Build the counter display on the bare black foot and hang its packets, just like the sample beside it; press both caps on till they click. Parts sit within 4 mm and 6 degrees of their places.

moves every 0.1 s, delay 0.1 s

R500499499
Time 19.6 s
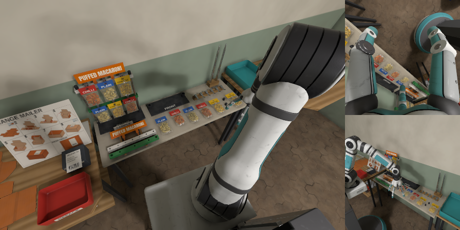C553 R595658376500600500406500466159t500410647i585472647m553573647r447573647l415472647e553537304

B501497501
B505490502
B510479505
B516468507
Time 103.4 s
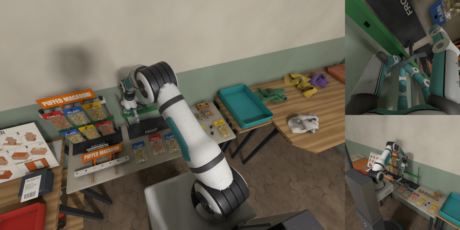C553 R431699408483598511407487467010t500480645i589471645m505508643r495508643l468489651e490576335

Rt500522486m495493492r504493492l507502495
Rt500490500m507510500r493510500
Rt500485499m507510500r492509500
Rt500481500m509509499r491509499
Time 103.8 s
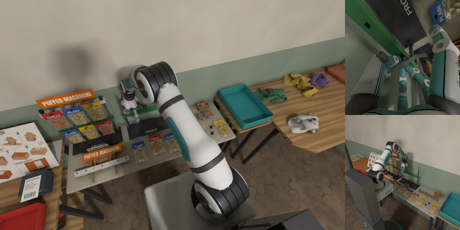C553 R431699408482598511407487467014t500481644i589471645m506511643r494511643l474491648e490576335

Rt500492501m509511500r491510499
Rt500503502m505505502r496505502
Rt500508502m501502504r499502504
Rm498498504r502499504
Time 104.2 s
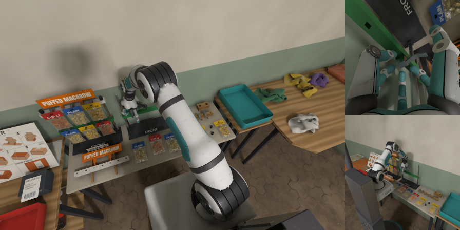C553 R431699408482598511407487467042t500468645i589471645m517522643r484522643l475492647e490576335

Rt500504501r502498502
hold
hold
hold
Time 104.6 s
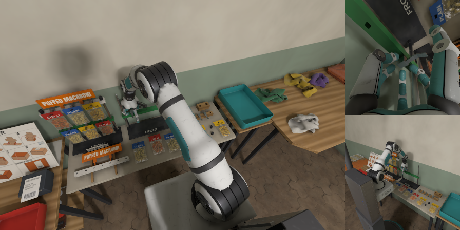C553 R431699408482598511407487467035t500474647i589471645m515520647r485520646l475492647e490576335

R506488498
R512477495
R523475489
R534481485
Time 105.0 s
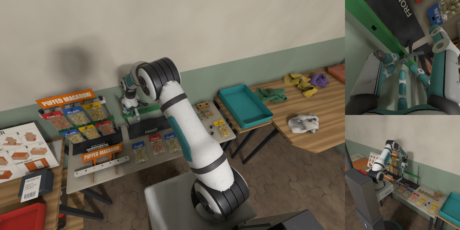C553 R434693406482598511407486467035t500474647i589471645m514520646r486520646l475492647e492571334

R544493491500500499500
R550506499
R552513504500500499500
R553512505500500499500
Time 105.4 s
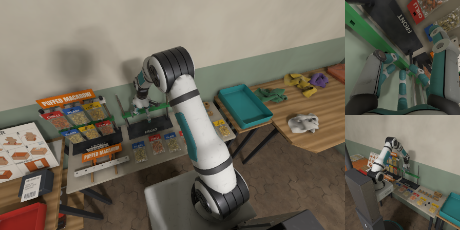C553 R454692404483598511407487467035t500474647i589471645m514520646r486520646l475492647e501562332

R553512503500500498500
R553512503
R552512504
R552512504501500499500
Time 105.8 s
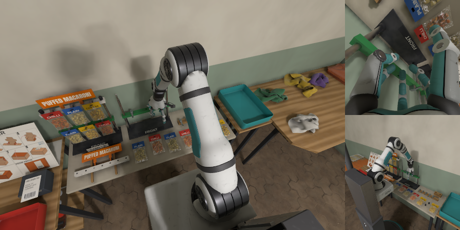C553 R479699407484598511406489467035t500474647i589471645m514520646r486520646l475492647e513561336

R553513505501500498500
R552513506
R551513509500500499500
R551512511
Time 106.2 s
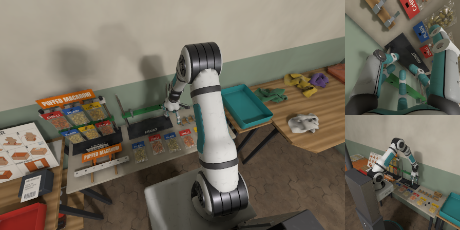C553 R498704410486598512406490466035t500474647i589471645m514520646r486520646l475492647e520562339

R551512513501500498500
R550513514
R549513517
R549513518501500498500
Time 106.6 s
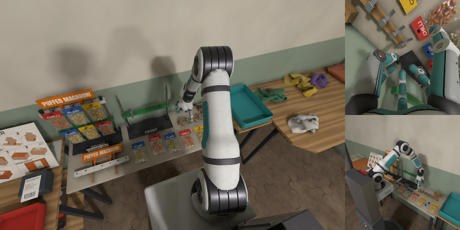C553 R520710416487598512406492466035t500474647i589471645m514520646r486520646l475492647e530567345

R549513518
R548512518
R548512519500500499500
R547512519501500498500
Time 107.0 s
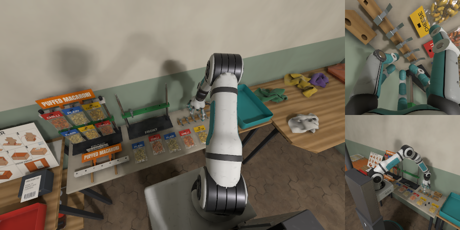C553 R541716425489599513406494466035t500474647i589471645m514520646r486520646l475492647e541575350

R547513518501500498500
R544513517
R533516515
R520519513501500499500
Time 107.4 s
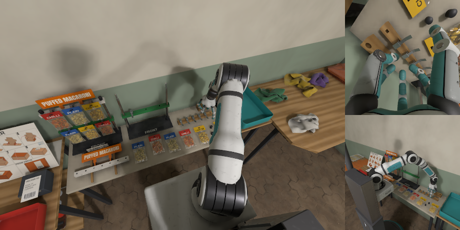C553 R562723434490599513406495466035t500474647i589471645m514520646r486520646l475492647e553590354

R508517508
R501513504
R499506501
R499501500
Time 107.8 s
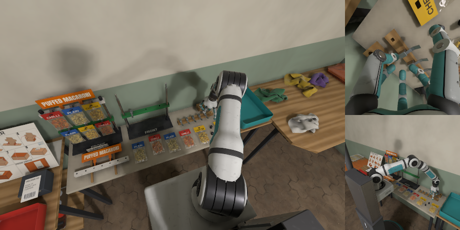C553 R564730437491599513406496466035t500474647i589471645m514520646r486520646l475492647e554597356

hold
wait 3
R499499499
R498499499
hold
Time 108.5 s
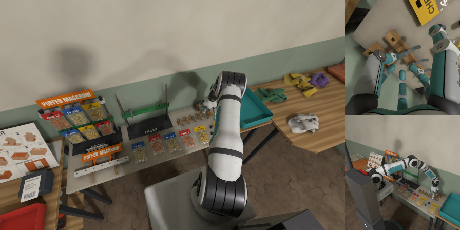C553 R564729437491599514406496466035t500474647i589471645m514520646r486520646l475492647e554597356

hold
hold
Rt500502499i524492484m499499499l435479498
Rt500507497i521493487m497495498r503496498l415473485
Rt500502499i520494486m499498499r500499500l423475479
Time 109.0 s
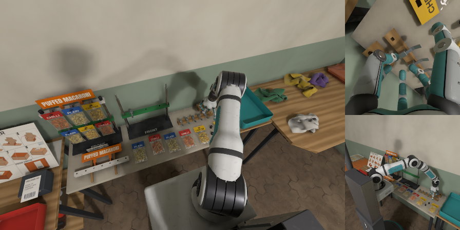C553 R564729437491599514406496466032t500476646i604466636m513519646r486520646l428476651e554597356

Rt500507497i505499497m496495497r503495497l463488481
Rt500497502i504499497m502503502r499502502l488496491
Ri502499498m502503502l494498495
Rr498503502
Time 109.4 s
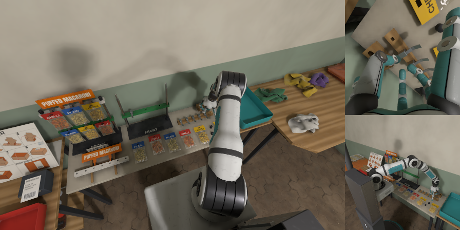C553 R564729437491599514406496466030t500477646i612464630m513518646r487519646l390464632e554597356

R499504499
R499513501i503499497
R498520502
R498522501500501500500
